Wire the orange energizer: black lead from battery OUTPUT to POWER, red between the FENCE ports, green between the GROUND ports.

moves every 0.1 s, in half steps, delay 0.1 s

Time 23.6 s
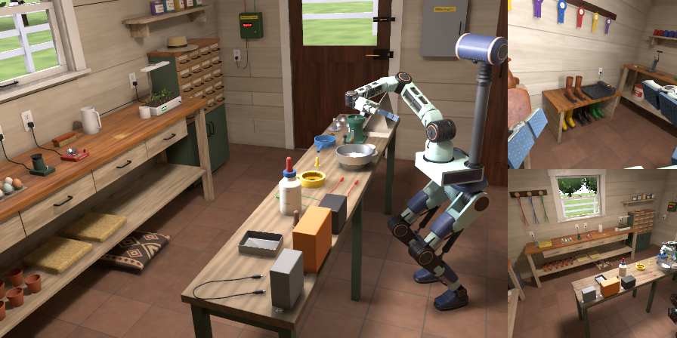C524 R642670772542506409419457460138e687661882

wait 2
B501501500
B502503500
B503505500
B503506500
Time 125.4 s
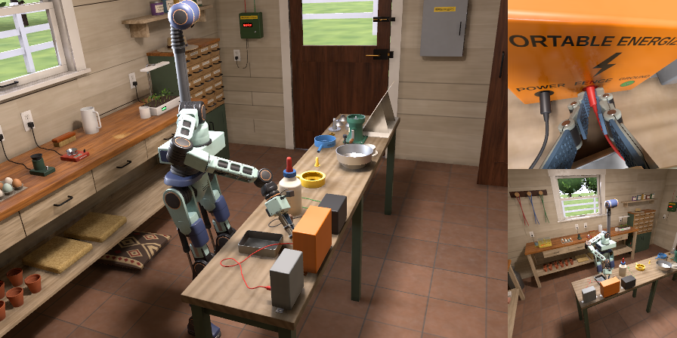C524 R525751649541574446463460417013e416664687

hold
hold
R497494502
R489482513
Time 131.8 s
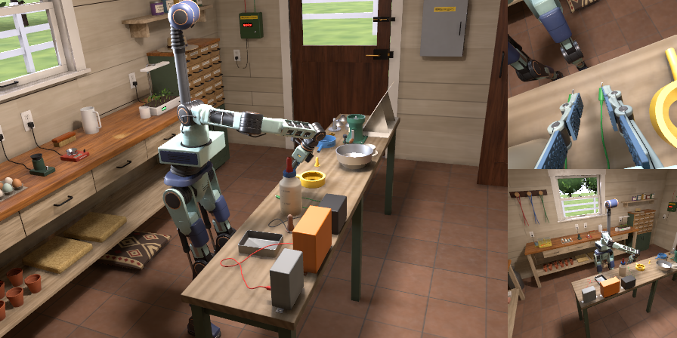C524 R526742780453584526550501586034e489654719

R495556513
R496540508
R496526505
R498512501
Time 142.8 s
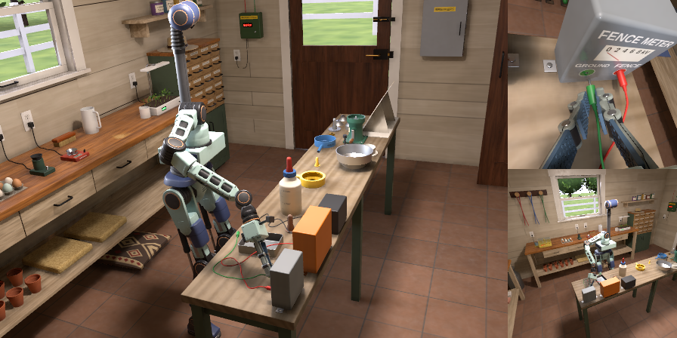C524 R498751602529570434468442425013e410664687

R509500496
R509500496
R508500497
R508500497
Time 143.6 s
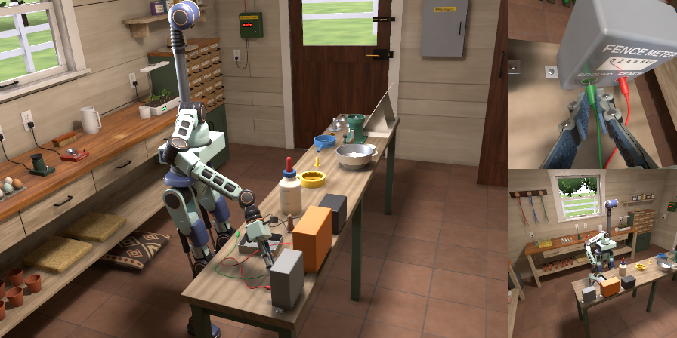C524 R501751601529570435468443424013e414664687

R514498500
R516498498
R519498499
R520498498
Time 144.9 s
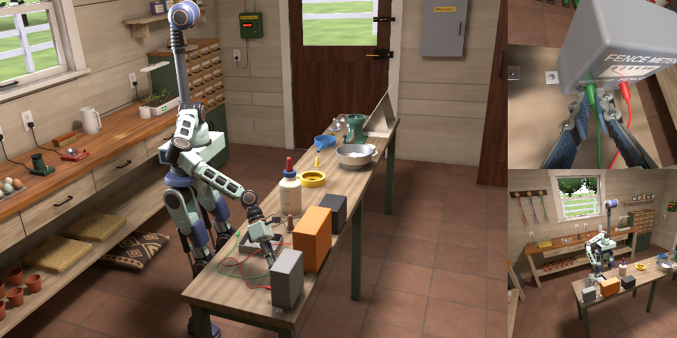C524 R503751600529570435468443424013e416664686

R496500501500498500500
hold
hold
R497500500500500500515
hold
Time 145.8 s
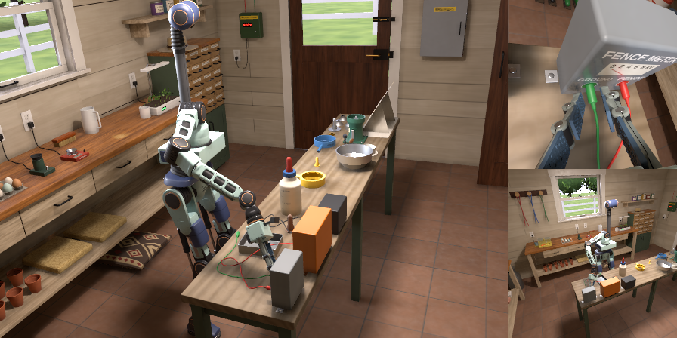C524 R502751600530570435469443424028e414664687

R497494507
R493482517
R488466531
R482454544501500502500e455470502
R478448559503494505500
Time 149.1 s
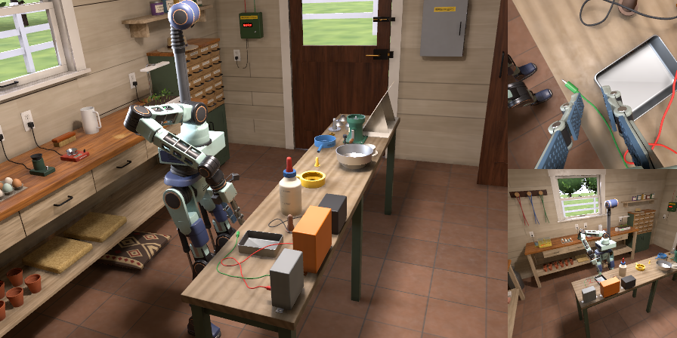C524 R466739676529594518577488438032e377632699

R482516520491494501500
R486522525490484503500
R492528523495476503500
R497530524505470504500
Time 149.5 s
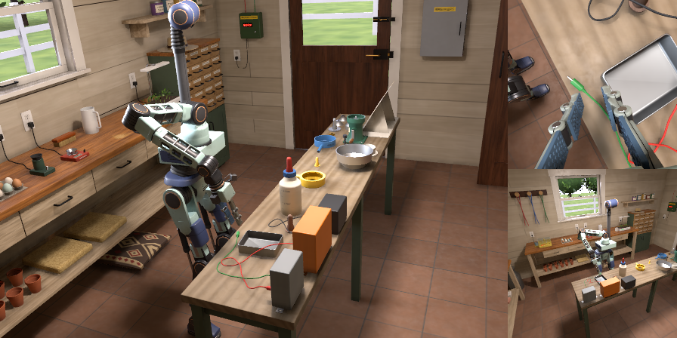C524 R463743681526595514582485445032e376631700

R500528517517470503500
R500526514524472503500
R500522510527476503500
R500520507526480501500
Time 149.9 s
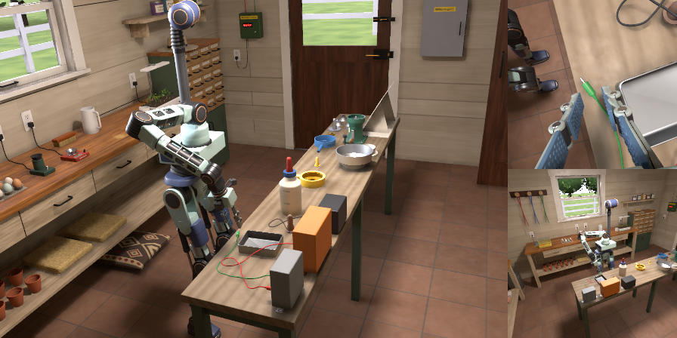C524 R463749684520593531592493462032e381642695

R502518506523482501500
R501514504518484502500
R501514504513488501500
R499516506510494500500
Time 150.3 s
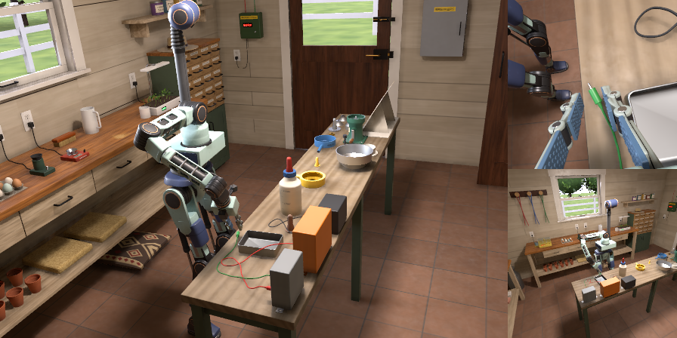C524 R463752685514587548596499473032e387651692

R500514503506496501500
R500506500
hold
hold
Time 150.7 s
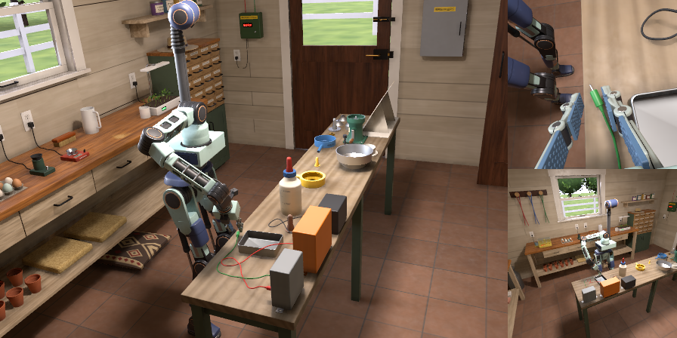C524 R463754686513585551597500476032e389654691

hold
hold
R500504500
R499510498500502500500
R500512497
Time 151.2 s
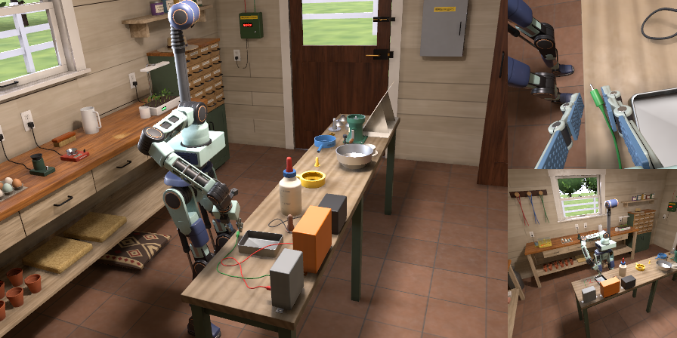C524 R463755686513585551597500476032e389654691

R500512497501502502500
R500512500
R500512500500500500500
R500510500
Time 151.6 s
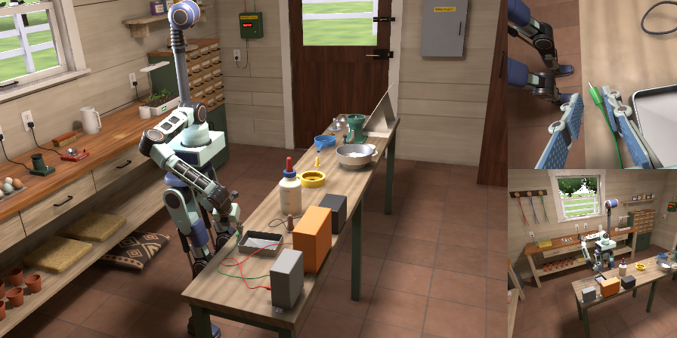C524 R463758685513585552597501475032e389656691

R500508500
R500508500
R500508500
R500506500
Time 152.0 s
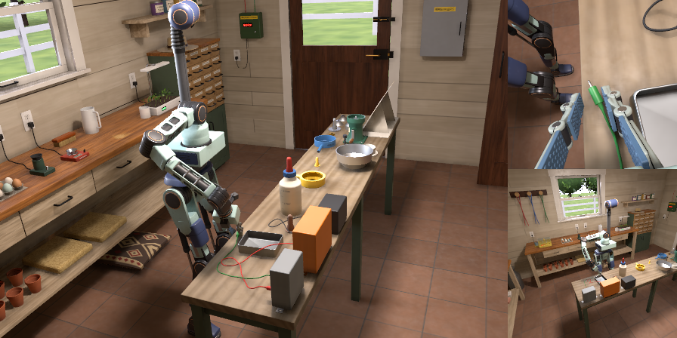C524 R463760685513585551597500475032e390657691

R502506499
R502506499
R500500500
hold
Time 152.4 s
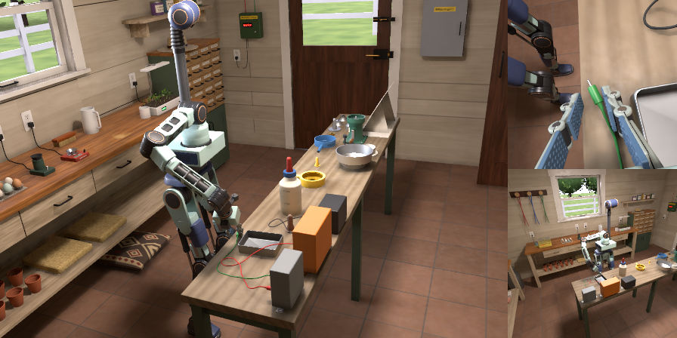C524 R463760685513585551597500475032e390657691

hold
hold
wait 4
R500498500500500500468
hold
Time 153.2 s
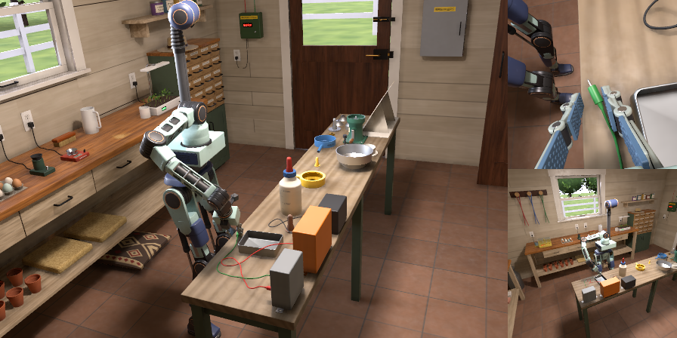C524 R463760685513585551597500475031e390657691

hold
hold
hold
hold
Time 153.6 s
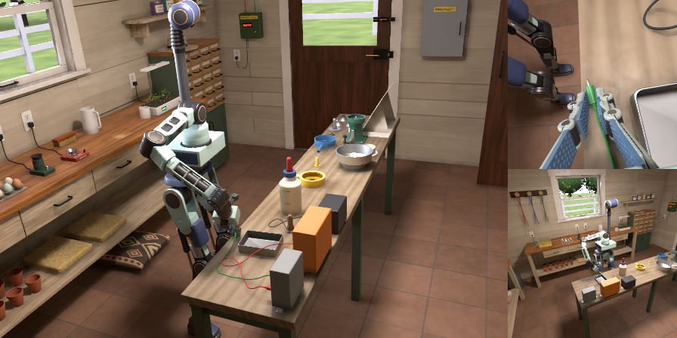C524 R463760685513585551597500475013e390657691

hold
hold
R502482499
R505464497496502501500
R505454494490510503500
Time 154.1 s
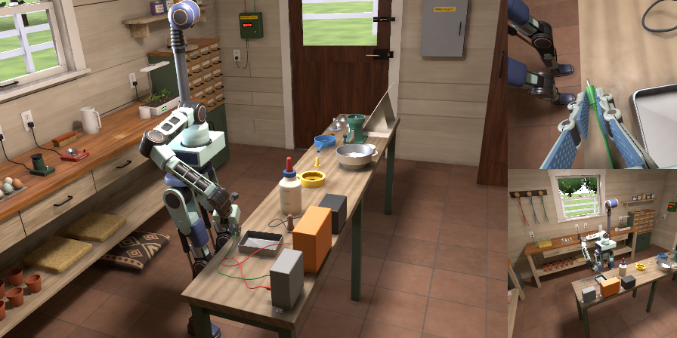C524 R463756685513586550597500474013e389654691

R508452494485518503500
R508454494482524503500
R510460493480526502500
R510462490478530503500
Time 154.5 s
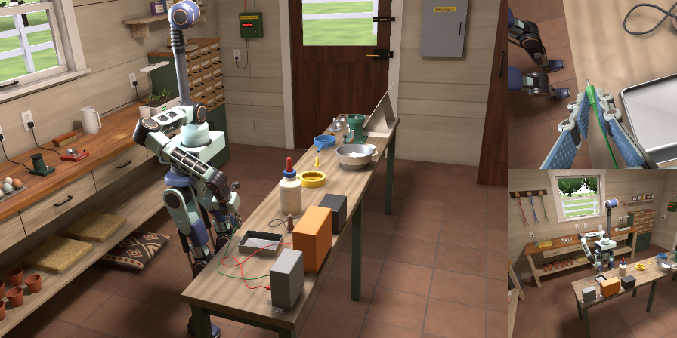C524 R465748684517591538592499461013e385644693

R510462490480532502500
R510464490480530499500
R514466488479530498500
R517466486479532498500
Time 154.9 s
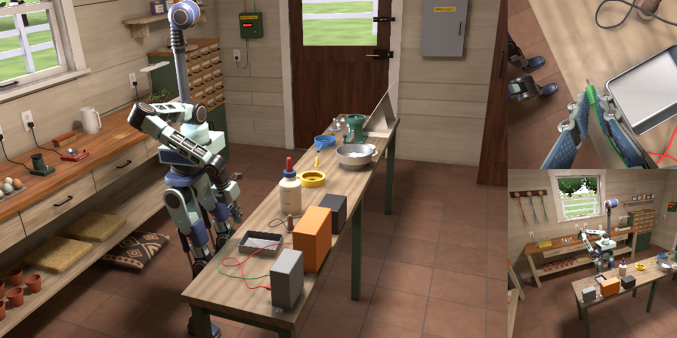C524 R468739681523596515579490440013e382625698

R520468483480534497500
R524474478482534496500
R527480473484534494500
R532484472484534494500e550448508
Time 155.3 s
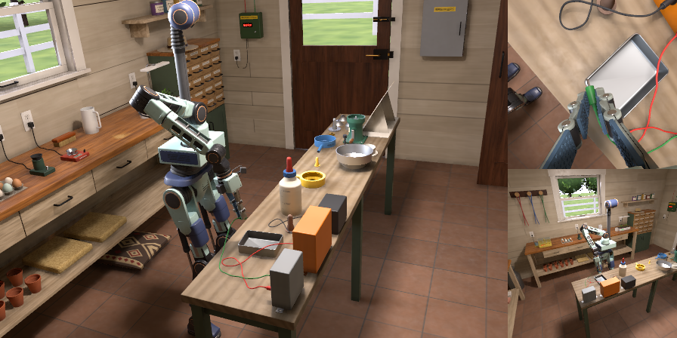C524 R472733677527596497564480426013e386614701

R534488471485534493500
R537492469489534491500
R537496466492536489500
R538500463492538486500e528510487
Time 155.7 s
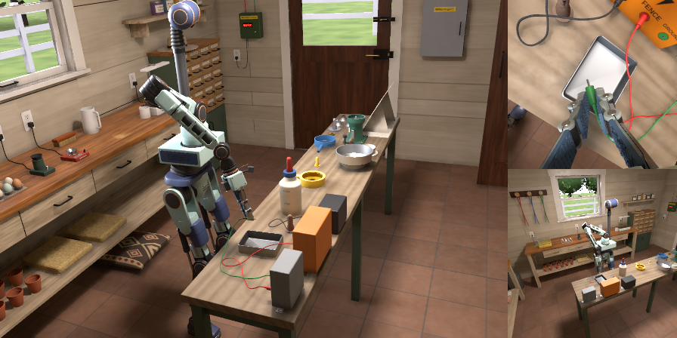C524 R481731670530593479539468414013e400604702

R538502463492536486500e509532479
R539504462495536486500e501546474
R541506461497536485500e499554471
R541508461496536483500
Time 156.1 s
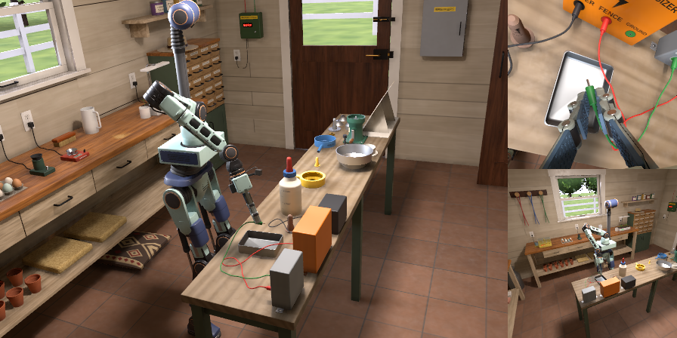C524 R489732662532589467511462408013e402613697

R538510461494536482500
R537512462496534481500
R537514462496534481500
R537520459495534479500
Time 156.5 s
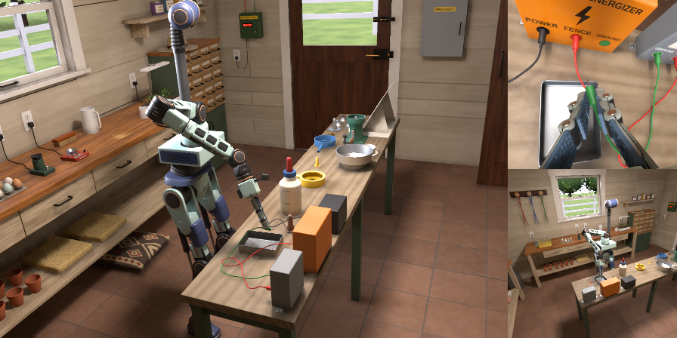C524 R497734654534584457486460410013e402622692

R538526456493532480500e511590477
R541536451494522487500
R546546448497512492500
R542548455498504497500
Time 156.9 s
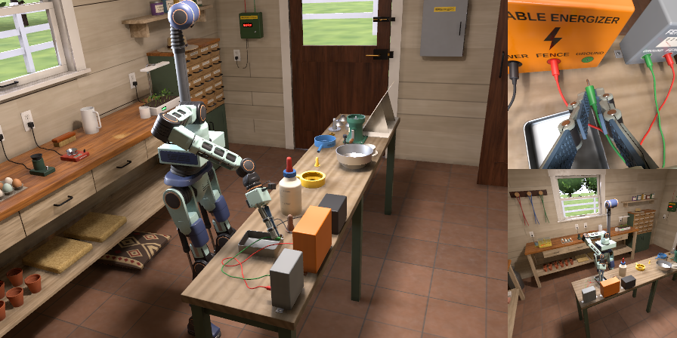C524 R507742643534578448463460416013e409642687

R533544467
R524536478
R516524488
R507512495
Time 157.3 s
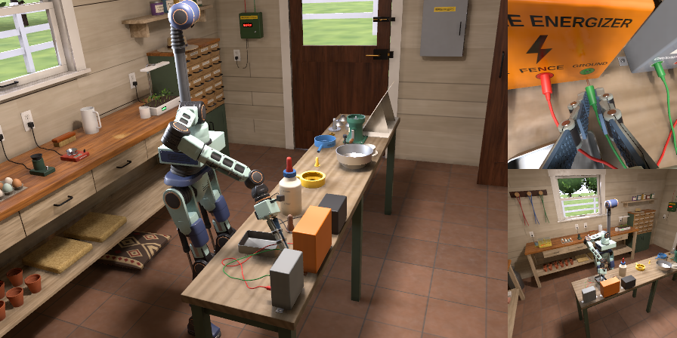C524 R513750637534577447462459417013e416649686

hold
hold
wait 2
R503502498500502500500
R505502494499504498500
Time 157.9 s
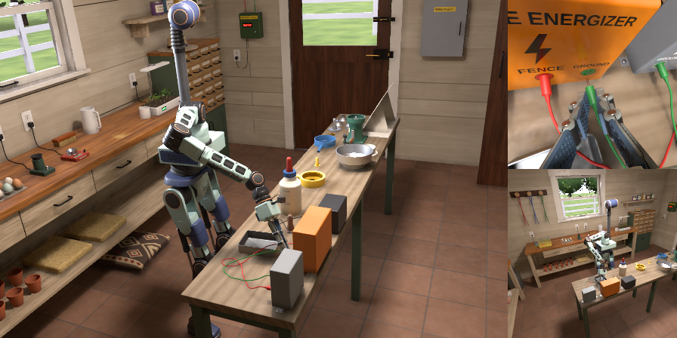C524 R513750637534577447463459417013e416649686

R507502493499504498500
R507500493499504498500
R510500493
R511500495e506512498
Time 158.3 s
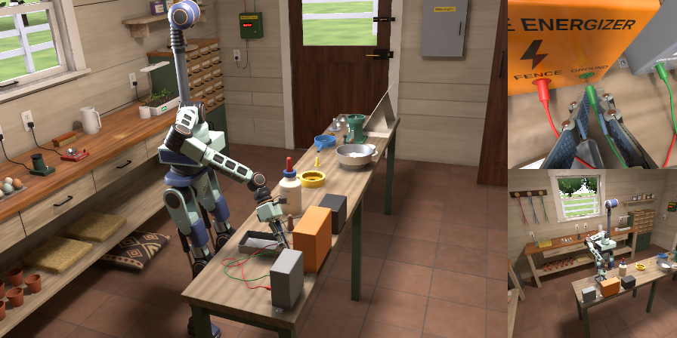C524 R514751635533577445460459418013e418651686

R509500496e503510500
R508500497e507502500
R509500496e510500500
R512500496
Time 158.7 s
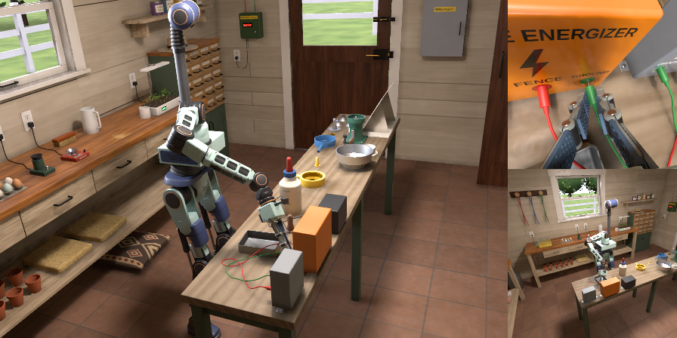C524 R516751635533577445460459418013e419652686

R514498495
R514498495
R515496497
R517496496498498497500
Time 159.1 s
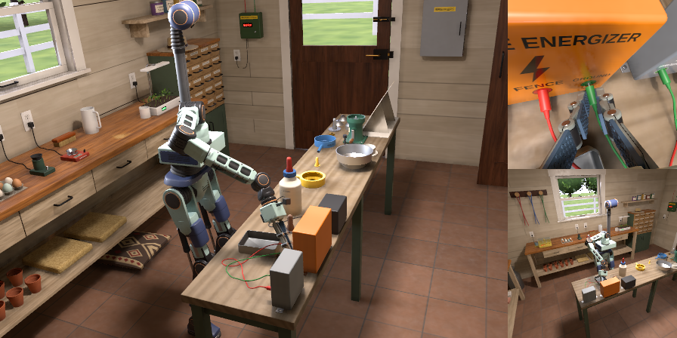C524 R517751634532577445459459418013e421651686

R520496493
R523496494
hold
R517498496
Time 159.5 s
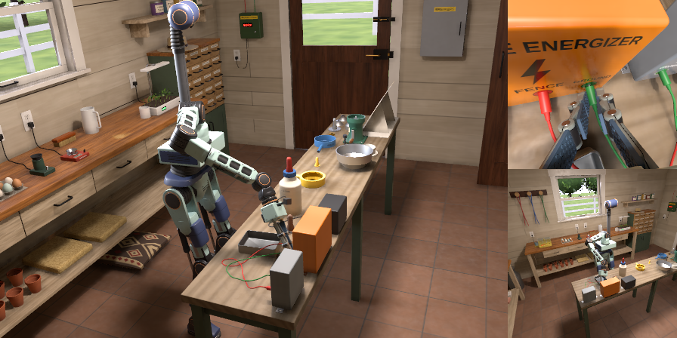C524 R519751634532577445459459418013e422652686

hold
R514498495499498496500
hold
hold
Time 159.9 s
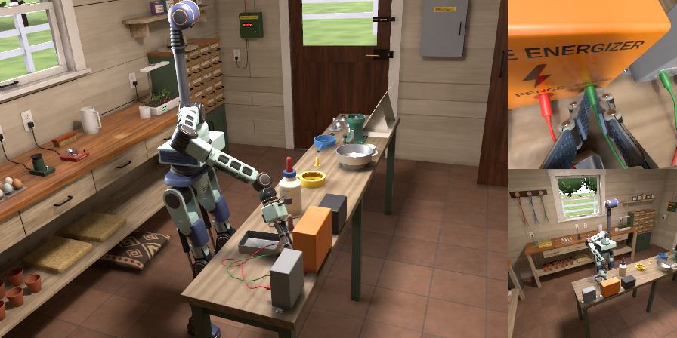C524 R519751634533577445459459418013e422652686

R510500497
R504500499
R500500500
R497502500
R496502501
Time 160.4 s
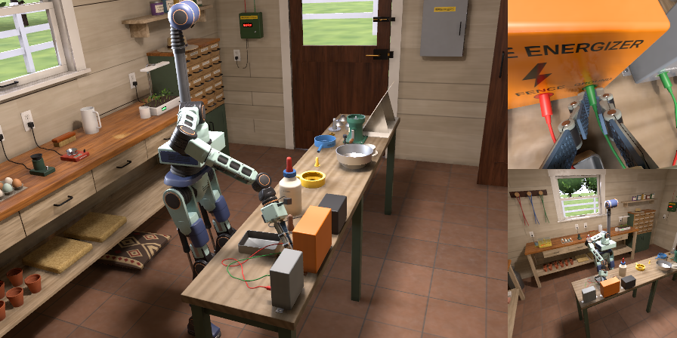C524 R519751634534576445459459418013e421652686

hold
hold
R498502501501500502515
hold
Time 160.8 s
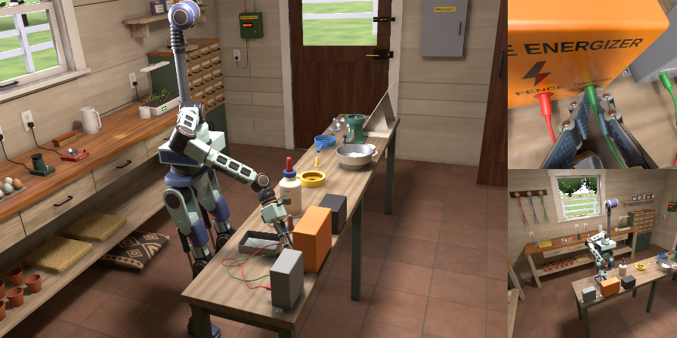C524 R519751634535576445460459418013e420652686

R498500501
hold
hold
R500500500
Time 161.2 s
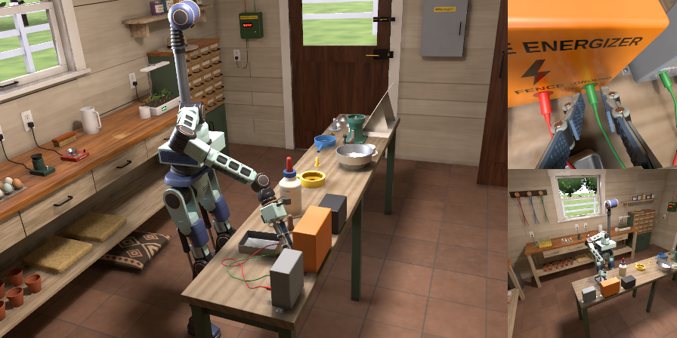C524 R518751634534577445460459418028e420652686

R496494505
R491482511
R485466520
R478452528e470466502
R472438530
